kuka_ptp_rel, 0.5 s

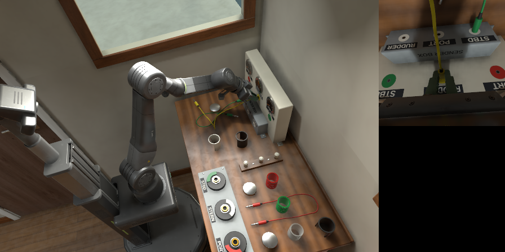R joints -28 33 87 -40 30 61, 669 187 1002, 64 -2 -77, 4 100 0, 12. Torso joints 396. Camera 296 -598 1940, 3 62 -79, 96 -25 -16

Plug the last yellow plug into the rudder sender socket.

PTP_REL {A1 0.02, A2 -0.06, A3 -0.07, A4 0.15, A5 0.08, A6 -0.19}
GRIP(26.5)
